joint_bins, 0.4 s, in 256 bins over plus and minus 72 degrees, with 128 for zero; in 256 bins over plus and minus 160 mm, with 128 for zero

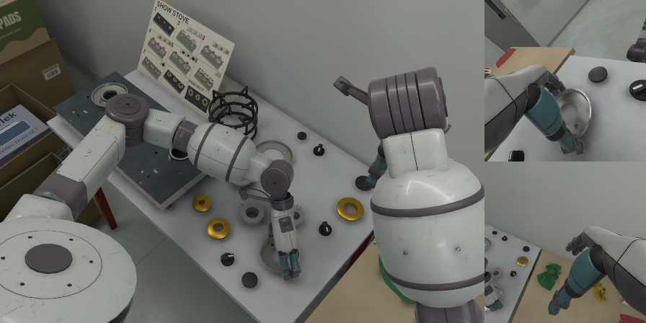R joints 136 36 -51 95 72 -115 48, 718 -171 582, 0 0 -100, 100 0 0, 119, tips 21 -14 152, 30 130 154, 6 130 155. L joints 114 38 -95 100 115 -58 -62, 651 1 21, 1 -3 -100, 38 92 -2, 115, tips 24 16 150, 30 -122 154, 8 -115 153. Torso joints 366. Base. Camera 188 -366 1183, 40 48 -78, 77 -63 1

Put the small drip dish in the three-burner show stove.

128 128 128 128 128 128 128 255 128 128 128 128 128 128 128 128 128 129 128 130 129 129 126 129 212 129 126 128 128 128 128 128 128 128 128 128 128 128
